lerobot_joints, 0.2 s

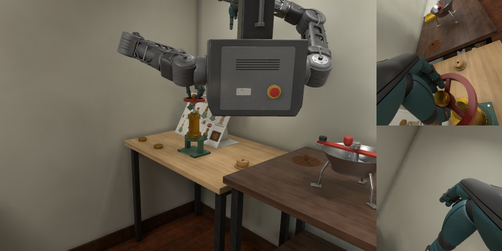R joints 125 16 -75 94 57 -102 80, 517 14 694, 52 1 -85, 84 -19 51, 96, tips 15 -12 123, 21 106 124, 4 106 125, -13 107 122. L joints 121 53 -124 100 -36 75 91, 455 211 321, 0 1 -100, 50 87 1, 36, tips 15 -21 124, 24 -72 125, 6 -72 125, -10 -41 66. Torso joints 407. Base. Camera -1128 221 564, 97 1 -25, 1 -100 0
{"right_j1.pos": 125.1, "right_j2.pos": 15.7, "right_j3.pos": -74.6, "right_j4.pos": 93.6, "right_j5.pos": 56.9, "right_j6.pos": -102.4, "right_j7.pos": 80.4, "right_grip.pos": 100, "right_thumb_x.pos": 15.0, "right_thumb_y.pos": -12.1, "right_thumb_z.pos": 123.1, "right_index_x.pos": 21.1, "right_index_y.pos": 105.7, "right_index_z.pos": 124.2, "right_middle_x.pos": 3.9, "right_middle_y.pos": 106.3, "right_middle_z.pos": 125.3, "right_ring_x.pos": -12.5, "right_ring_y.pos": 106.7, "right_ring_z.pos": 121.6, "left_j1.pos": 120.5, "left_j2.pos": 52.9, "left_j3.pos": -123.9, "left_j4.pos": 99.7, "left_j5.pos": -36.0, "left_j6.pos": 75.4, "left_j7.pos": 91.2, "left_grip.pos": 37, "left_thumb_x.pos": 14.6, "left_thumb_y.pos": -21.3, "left_thumb_z.pos": 124.0, "left_index_x.pos": 23.9, "left_index_y.pos": -72.0, "left_index_z.pos": 125.3, "left_middle_x.pos": 6.0, "left_middle_y.pos": -71.8, "left_middle_z.pos": 125.1, "left_ring_x.pos": -9.8, "left_ring_y.pos": -40.6, "left_ring_z.pos": 66.0, "t1.pos": 407.2, "forward.pos": 0.0, "left.pos": 0.0, "turn_left.pos": 0.0}

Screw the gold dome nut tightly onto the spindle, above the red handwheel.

{"right_j1.pos": 125.2, "right_j2.pos": 15.6, "right_j3.pos": -74.6, "right_j4.pos": 93.4, "right_j5.pos": 56.9, "right_j6.pos": -102.4, "right_j7.pos": 80.3, "right_grip.pos": 100, "right_thumb_x.pos": 14.9, "right_thumb_y.pos": -12.0, "right_thumb_z.pos": 123.1, "right_index_x.pos": 21.1, "right_index_y.pos": 105.6, "right_index_z.pos": 124.3, "right_middle_x.pos": 3.9, "right_middle_y.pos": 106.3, "right_middle_z.pos": 125.3, "right_ring_x.pos": -12.6, "right_ring_y.pos": 106.7, "right_ring_z.pos": 121.6, "left_j1.pos": 123.5, "left_j2.pos": 61.9, "left_j3.pos": -124.5, "left_j4.pos": 109.1, "left_j5.pos": -44.1, "left_j6.pos": 61.3, "left_j7.pos": 116.6, "left_grip.pos": 37, "left_thumb_x.pos": 14.7, "left_thumb_y.pos": -21.4, "left_thumb_z.pos": 124.0, "left_index_x.pos": 24.0, "left_index_y.pos": -72.4, "left_index_z.pos": 125.5, "left_middle_x.pos": 5.7, "left_middle_y.pos": -72.1, "left_middle_z.pos": 125.0, "left_ring_x.pos": -9.8, "left_ring_y.pos": -40.6, "left_ring_z.pos": 66.1, "t1.pos": 406.2, "forward.pos": 0.0, "left.pos": 0.1, "turn_left.pos": 0.0}
